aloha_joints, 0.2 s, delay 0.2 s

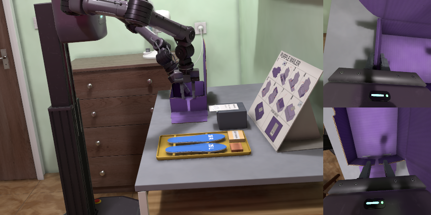R joints 78 26 -107 80 -62 -4 54, 499 -105 80, 1 9 -100, 100 -1 1, 37. L joints 42 46 -82 99 -29 -51 107, 493 157 37, 51 0 -86, 0 -100 0, 17. Torso joints 900. Base. Camera 520 -1882 567, -8 95 -29, 99 6 -9
[0.738, 0.798, -1.428, 1.720, -0.498, -0.882, 1.863, 0.16, 1.367, 0.457, -1.872, 1.391, -1.076, -0.062, 0.941, 0.33, 0.900, 0.000, 0.000, 0.000]

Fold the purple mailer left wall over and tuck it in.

[0.738, 0.796, -1.430, 1.706, -0.499, -0.875, 1.857, 0.08, 1.350, 0.445, -1.882, 1.363, -1.062, -0.057, 0.929, 0.35, 0.899, 0.000, 0.000, 0.000]
